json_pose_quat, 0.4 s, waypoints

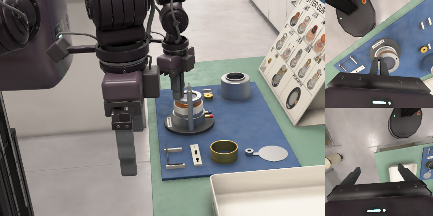R 336 -466 314, 0 0 -100, 0 100 0, 110. L 384 134 111, 0 0 -100, 55 83 0, 5. Base. Camera 426 -1080 672, -6 89 -44, 100 4 -7
{"right": {"position": [0.336, -0.466, 0.314], "rotation": [0.001, 0.000, -1.000, -0.001], "gripper": 0.110}, "left": {"position": [0.384, 0.134, 0.111], "rotation": [0.000, -0.290, -0.957, -0.001], "gripper": 0.005}, "base": [0.000, 0.000, 0.000]}

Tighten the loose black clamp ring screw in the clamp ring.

{"left": {"position": [0.384, 0.135, 0.110], "rotation": [0.000, -0.694, -0.720, 0.000], "gripper": 0.000}}
